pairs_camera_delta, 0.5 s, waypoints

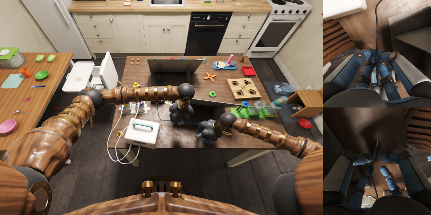R 274 191 953, -23 45 87, -88 29 -38, 32, tips 0 -26 179, 26 0 179, 0 26 178, -26 0 179. L 108 84 864, 0 54 84, -35 -79 50, 0, tips 0 10 181, 11 1 180, 4 -9 183, -7 -1 182. Base. Head 0 57. Camera 938, 0 -54 -84

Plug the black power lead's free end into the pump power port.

R: position x=+0 y=-3 z=+0 rotation rx=+0.5 ry=-1.2 rz=+3.8 grip=-1 thumb thumb_x=+0 thumb_y=+0 thumb_z=+0 index index_x=+0 index_y=+0 index_z=+0 middle middle_x=+0 middle_y=+0 middle_z=+0 ring ring_x=+0 ring_y=+0 ring_z=+0 | L: position x=-2 y=+1 z=+3 thumb thumb_x=+0 thumb_y=-31 thumb_z=-21 index index_x=-39 index_y=-1 index_z=-29 middle middle_x=-4 middle_y=+44 middle_z=-33 ring ring_x=+43 ring_y=+1 ring_z=-32 | base forward=+0 left=+0 turn_left=+0.0 | head pan=-0.1 tilt=+0.0
